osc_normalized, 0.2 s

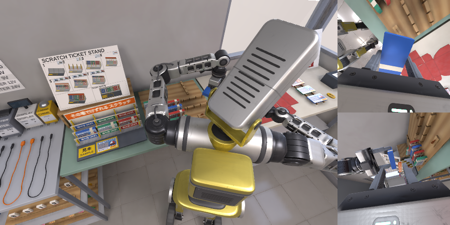R 377 -98 235, 35 93 -8, -2 -8 -100, 48. L 421 10 239, 0 -1 -100, 93 -36 0, 63. Base. Camera -286 97 852, 64 16 -75, 20 -98 -3

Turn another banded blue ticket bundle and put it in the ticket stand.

[0.036, 0.099, -0.007, 0.093, -0.020, -0.019, 0.12, 0.003, -0.001, 0.000, 0.000, 0.000, 0.000, 0.03, 0.000, 0.000, 0.000]
